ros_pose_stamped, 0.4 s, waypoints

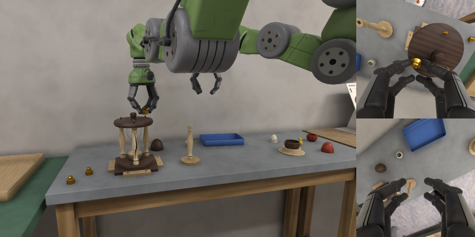R 543 -194 262, 0 0 -100, -80 -60 0, 37, tips 18 -27 147, 18 26 147, -18 26 147, -18 -26 147. L 630 38 200, 0 0 -100, 15 99 0, 19, tips 19 18 147, 18 -17 146, -18 -8 144, -18 8 144. Base. Camera -131 440 334, 79 -58 -20, -60 -80 -1
right_pose: {position: {x: 0.5428, y: -0.1943, z: 0.2617}, orientation: {x: -0.894, y: 0.448, z: 0.000, w: 0.002}}
right_gripper: {position: 0.0365}
right_thumb: {thumb_x: 0.0184, thumb_y: -0.0265, thumb_z: 0.1467}
right_index: {index_x: 0.0184, index_y: 0.0260, index_z: 0.1467}
right_middle: {middle_x: -0.0184, middle_y: 0.0260, middle_z: 0.1467}
right_ring: {ring_x: -0.0184, ring_y: -0.0260, ring_z: 0.1467}
left_pose: {position: {x: 0.6298, y: 0.0381, z: 0.1999}, orientation: {x: -0.076, y: -0.997, z: 0.002, w: 0.001}}
left_gripper: {position: 0.0189}
left_thumb: {thumb_x: 0.0186, thumb_y: 0.0175, thumb_z: 0.1466}
left_index: {index_x: 0.0184, index_y: -0.0174, index_z: 0.1463}
left_middle: {middle_x: -0.0184, middle_y: -0.0084, middle_z: 0.1437}
left_ring: {ring_x: -0.0184, ring_y: 0.0084, ring_z: 0.1438}
base: {forward: 0.0000, left: 0.0000, turn_left: 0.000}

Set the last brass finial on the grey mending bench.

right_gripper: {position: 0.0369}
right_thumb: {thumb_x: 0.0184, thumb_y: -0.0267, thumb_z: 0.1467}
right_index: {index_x: 0.0184, index_y: 0.0263, index_z: 0.1468}
right_middle: {middle_x: -0.0184, middle_y: 0.0263, middle_z: 0.1468}
right_ring: {ring_x: -0.0184, ring_y: -0.0263, ring_z: 0.1468}
left_pose: {position: {x: 0.6300, y: 0.0383, z: 0.2037}, orientation: {x: -0.077, y: -0.997, z: 0.002, w: 0.001}}
left_gripper: {position: 0.0039}
left_thumb: {thumb_x: 0.0186, thumb_y: 0.0121, thumb_z: 0.1454}
left_index: {index_x: 0.0174, index_y: -0.0099, index_z: 0.1437}
left_middle: {middle_x: -0.0184, middle_y: -0.0105, middle_z: 0.1449}
left_ring: {ring_x: -0.0184, ring_y: 0.0106, ring_z: 0.1450}
